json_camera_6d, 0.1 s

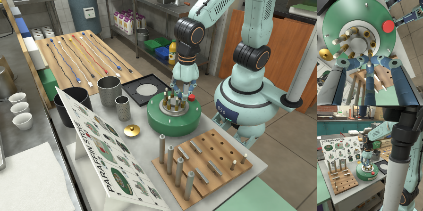R 97 -37 798, 1 77 64, 87 31 -38, 5, tips 0 -12 145, 8 5 144, -9 5 144. Base. Camera 627, 0 -77 -64
{"arm": {"position": [0.097, -0.037, 0.798], "rotation": [0.489, -0.562, 0.667, 0.872, 0.311, -0.378], "gripper": 0.005, "thumb": [0.000, -0.012, 0.145], "index": [0.008, 0.005, 0.144], "middle": [-0.009, 0.005, 0.144]}, "base": [0.000, 0.000, 0.000]}

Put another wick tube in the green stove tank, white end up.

{"arm": {"position": [0.097, -0.033, 0.801], "rotation": [0.489, -0.561, 0.667, 0.872, 0.311, -0.378], "gripper": 0.000, "thumb": [0.000, -0.005, 0.141], "index": [0.001, 0.000, 0.140], "middle": [-0.001, 0.000, 0.140]}, "base": [0.000, 0.000, 0.000]}
